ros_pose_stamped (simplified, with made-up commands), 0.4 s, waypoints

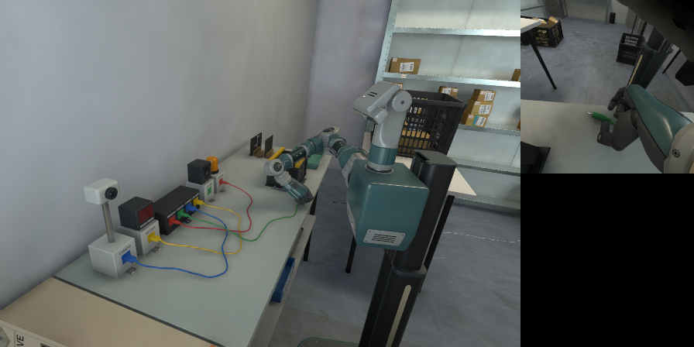R 234 -359 15, -24 -42 -87, -87 50 0, 13, tips 17 27 106, 17 67 108, 6 43 74, -10 40 66, -21 39 59. Base. Camera 326 812 630, 9 -92 -39, -99 -12 5
pose: {position: {x: 0.2342, y: -0.3586, z: 0.0149}, orientation: {x: 0.485, y: -0.838, z: 0.127, w: 0.216}}
gripper: {position: 0.0134}
thumb: {thumb_x: 0.0171, thumb_y: 0.0269, thumb_z: 0.1065}
index: {index_x: 0.0172, index_y: 0.0674, index_z: 0.1077}
middle: {middle_x: 0.0064, middle_y: 0.0433, middle_z: 0.0743}
ring: {ring_x: -0.0097, ring_y: 0.0404, ring_z: 0.0660}
little: {little_x: -0.0213, little_y: 0.0388, little_z: 0.0592}
base: {forward: 0.0000, left: 0.0000, turn_left: 0.000}

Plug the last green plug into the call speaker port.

pose: {position: {x: 0.2309, y: -0.3631, z: 0.0063}, orientation: {x: 0.494, y: -0.833, z: 0.128, w: 0.214}}
gripper: {position: 0.0094}
thumb: {thumb_x: 0.0176, thumb_y: 0.0295, thumb_z: 0.1055}
index: {index_x: 0.0180, index_y: 0.0629, index_z: 0.1066}
middle: {middle_x: 0.0064, middle_y: 0.0434, middle_z: 0.0739}
ring: {ring_x: -0.0097, ring_y: 0.0404, ring_z: 0.0650}
little: {little_x: -0.0211, little_y: 0.0388, little_z: 0.0593}
base: {forward: -0.0001, left: 0.0000, turn_left: 0.000}
